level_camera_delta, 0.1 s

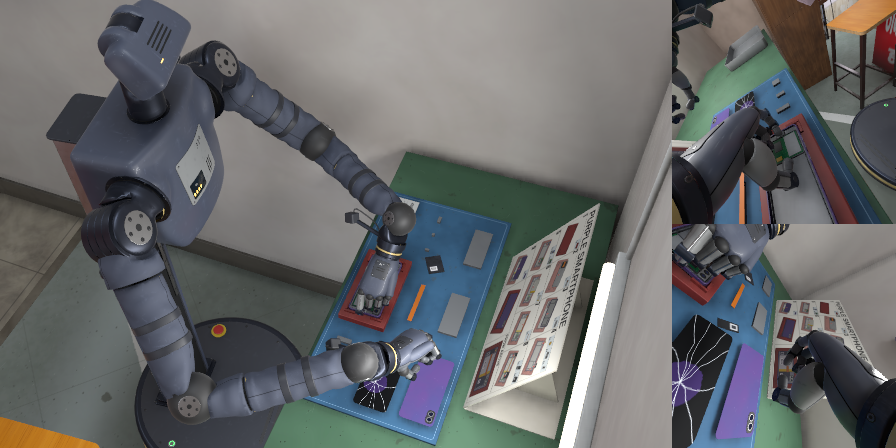R 113 1442 793, 43 90 -7, 55 -21 81, 8, tips 17 31 106, 18 63 108, 7 44 74, -9 40 66, -21 39 59. L -2 1517 998, -14 99 1, 35 3 94, 24, tips 17 -20 106, 17 -73 107, 6 -44 66, -10 -42 59, -22 -41 54. Camera 1548, -4 78 63, 100 5 0

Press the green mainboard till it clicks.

R500500500500500500499t500500500i499500500m499499500r500500500l500500500 L500496500500500500501t500500500i500500500m500501505r500502503l500500502
